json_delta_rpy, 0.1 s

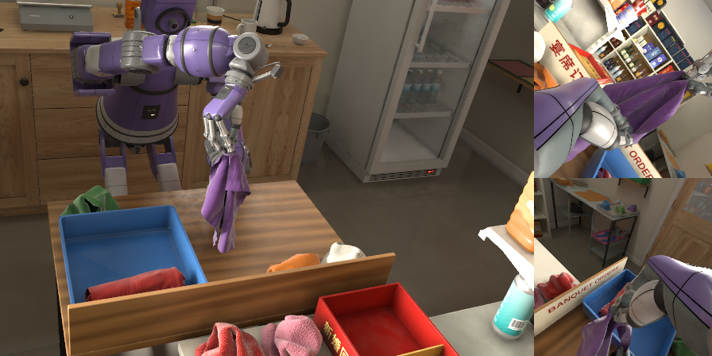R 649 21 337, 27 11 -96, 38 -92 0, 0, tips 14 39 125, 23 46 124, 4 48 126, -13 47 122. L 607 21 204, 64 -77 -1, -77 -64 1, 0, tips 14 -38 125, 20 -50 126, 4 -48 126, -13 -47 121. Base. Camera 1634 -404 927, -75 41 -52, 39 91 16

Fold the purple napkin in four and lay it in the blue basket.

{}
